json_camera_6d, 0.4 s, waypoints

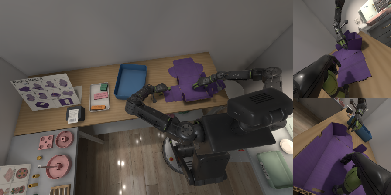R 472 -87 1246, 2 36 93, -100 1 1, 76, tips 15 0 124, 24 90 125, 6 91 125, -10 41 65, -21 40 58. L 167 -44 1214, 39 25 89, -85 48 23, 39, tips 15 -10 116, 15 -85 116, 6 -44 74, -10 -40 66, -22 -39 59. Base. Camera 1130, -3 -41 -91
{"right": {"position": [0.472, -0.087, 1.246], "rotation": [0.006, 0.934, -0.358, -1.000, 0.012, 0.014], "gripper": 0.076, "thumb": [0.015, 0.000, 0.124], "index": [0.024, 0.090, 0.125], "middle": [0.006, 0.091, 0.125], "ring": [-0.010, 0.041, 0.065], "little": [-0.021, 0.040, 0.058]}, "left": {"position": [0.167, -0.044, 1.214], "rotation": [0.367, 0.842, -0.395, -0.846, 0.478, 0.234], "gripper": 0.039, "thumb": [0.015, -0.010, 0.116], "index": [0.015, -0.085, 0.116], "middle": [0.006, -0.044, 0.074], "ring": [-0.010, -0.040, 0.066], "little": [-0.022, -0.039, 0.059]}, "base": [0.000, 0.000, 0.000]}

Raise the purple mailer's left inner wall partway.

{"right": {"position": [0.476, -0.080, 1.258], "rotation": [0.009, 0.934, -0.358, -0.999, 0.019, 0.026], "gripper": 0.074, "thumb": [0.015, 0.002, 0.124], "index": [0.024, 0.092, 0.125], "middle": [0.006, 0.091, 0.126], "ring": [-0.010, 0.041, 0.065], "little": [-0.021, 0.040, 0.058]}, "left": {"position": [0.168, -0.037, 1.233], "rotation": [0.363, 0.843, -0.397, -0.847, 0.476, 0.236], "gripper": 0.039, "thumb": [0.015, -0.010, 0.116], "index": [0.015, -0.085, 0.116], "middle": [0.006, -0.043, 0.074], "ring": [-0.010, -0.040, 0.066], "little": [-0.021, -0.039, 0.060]}, "base": [0.000, 0.000, 0.000]}
